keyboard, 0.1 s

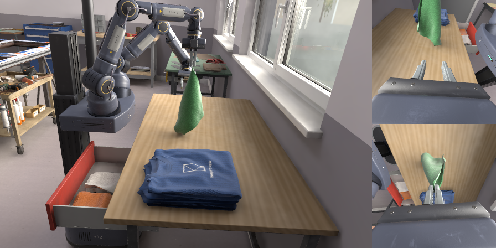R 50 248 1270, 3 98 -17, 100 -3 -1, 3. L 29 440 1530, -1 50 -86, -100 0 1, 40. Base. Camera 1421, 3 41 91, 100 -7 0

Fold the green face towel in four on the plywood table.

R> x3
